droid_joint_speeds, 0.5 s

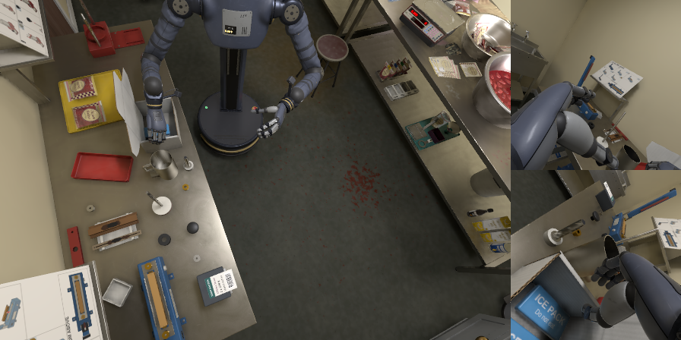R joints 13 34 -2 116 25 -79 -13, 543 -345 989, 21 -32 -93, 93 37 8, 40, tips 15 19 124, 20 74 125, 3 74 125, -13 75 122, -27 77 110. L joints 22 34 -22 116 61 -26 56, 559 76 1170, 20 -97 -17, -94 -15 -29, 96, tips 15 12 123, 21 -106 124, 4 -106 125, -13 -107 122, -28 -104 102. Torso joints 775. Base. Camera 1079 -51 2062, -33 12 -94, 4 99 11

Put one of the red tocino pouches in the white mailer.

[0.08, 0.02, 0.05, 0.09, 0.06, -0.17, 0.01, 0.59, 0.000, 0.000, 0.000, 0.000, 0.000, 0.000, 0.000, 0.000, 0.000, 0.000, 0.000, 0.000, 0.000, 0.000, 0.000, 0.00, 0.00, 0.00, 0.00, 0.00, 0.00, 0.00, 0.00, 0.000, 0.000, 0.000, 0.000, 0.000, 0.000, 0.000, 0.000, 0.000, 0.000, 0.000, 0.000, 0.000, 0.000, 0.000, -0.001, 0.000, 0.000, 0.000]
